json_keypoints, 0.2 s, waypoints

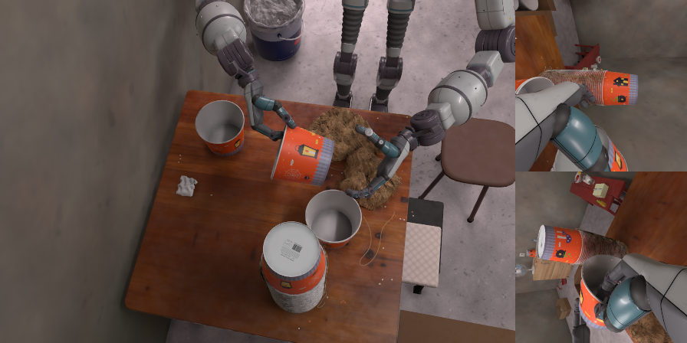R 755 -200 420, 27 96 -8, 68 -25 -69, 0, tips 23 53 149, 30 70 150, 6 67 146. L 814 -15 379, 20 -91 36, -88 0 48, 119, tips 16 29 142, 30 -150 139, 5 -149 141. Camera 1406 -39 1619, -38 -17 -91, -20 98 -10
{"right": {"points": [723.1, -315.1, 429.4, 748.2, -197.4, 426.4, 761.8, -202.3, 412.6], "thumb": [23.2, 52.9, 149.2], "index": [30.3, 70.1, 150.3], "middle": [6.2, 67.2, 145.9]}, "left": {"points": [789.8, 94.7, 335.7, 752.6, -14.9, 412.1, 874.5, -14.6, 345.4], "thumb": [16.2, 29.0, 142.5], "index": [30.0, -149.5, 138.6], "middle": [5.5, -148.5, 140.7]}}

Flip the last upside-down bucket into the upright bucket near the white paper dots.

{"right": {"points": [705.1, -332.4, 439.3, 734.4, -217.8, 417.1, 747.4, -225.4, 403.9], "thumb": [24.0, 64.6, 144.3], "index": [30.3, 64.0, 148.3], "middle": [7.0, 63.5, 144.1]}, "left": {"points": [783.9, 131.4, 342.2, 746.2, 22.0, 418.6, 868.3, 21.9, 352.2], "thumb": [21.2, 31.3, 141.6], "index": [30.1, -150.0, 139.4], "middle": [5.5, -148.0, 142.5]}}
